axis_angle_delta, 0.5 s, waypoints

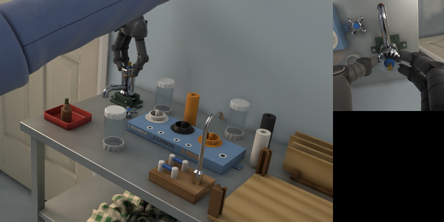R 893 17 942, -1 1 -100, 25 97 1, 38, tips 0 -31 175, 15 29 177, -15 30 178. Camera -181 -831 1425, 77 49 -42, 58 -81 11

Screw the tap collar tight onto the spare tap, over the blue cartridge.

position: -0.1 0.0 -0.1; rotation: 0.00 0.00 -1.00 53.6; gripper: 2.3; thumb: 0.0 3.3 -1.4; index: 0.0 -2.7 -0.9; middle: 0.0 -2.8 -1.0
